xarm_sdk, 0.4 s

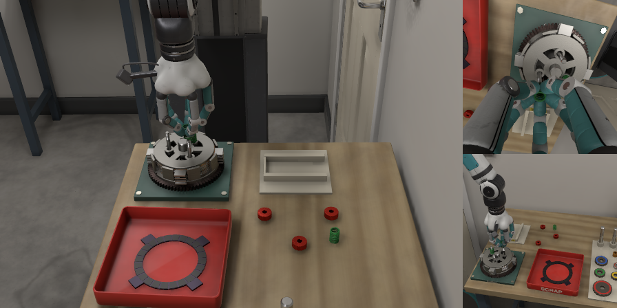R 502 5 981, 0 0 -100, -75 66 0, 11, tips 0 -14 146, 14 -4 146, 8 11 147, -8 11 146, -13 -5 146. Base. Camera 1372 173 1562, -80 -8 -59, -7 100 -5
arm.set_servo_cartesian([502.5, 4.7, 981.1, 179.9, 0.1, -131.7])
arm.set_gripper_position(61)
arm.move_thumb(0.0, -14.0, 146.4)
arm.move_index(13.6, -4.4, 146.3)
arm.move_middle(8.1, 11.0, 146.8)
arm.move_ring(-7.8, 10.8, 146.4)
arm.move_little(-12.8, -4.5, 146.1)
base.move(0.0, 0.0, 0.0)

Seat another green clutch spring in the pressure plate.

arm.set_servo_cartesian([503.4, 4.6, 954.8, 179.9, 0.1, -131.7])
arm.set_gripper_position(1)
arm.move_thumb(0.0, -2.9, 140.1)
arm.move_index(-1.5, 0.3, 137.0)
arm.move_middle(-1.0, -3.0, 137.5)
arm.move_ring(0.3, -1.2, 138.3)
arm.move_little(1.2, 0.3, 137.2)
